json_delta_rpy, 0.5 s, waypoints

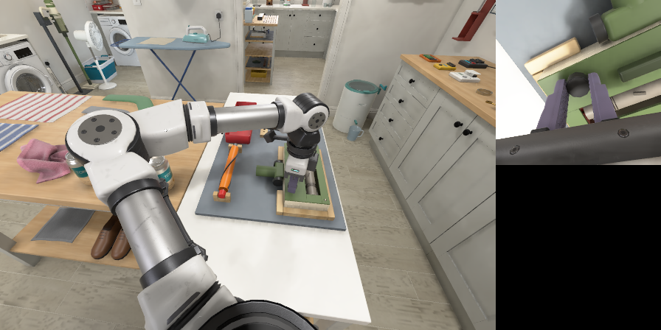R 655 -71 77, 0 -1 -100, 97 -23 0, 25. Base. Camera 252 10 515, 73 9 -68, 12 -99 0

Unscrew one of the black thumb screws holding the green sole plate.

{"arm": {"position": {"x": 0.5, "y": 0.2, "z": 0.0}, "rotation": {"roll": 0.3, "pitch": -0.1, "yaw": -2.8}, "grip": 0.37}}
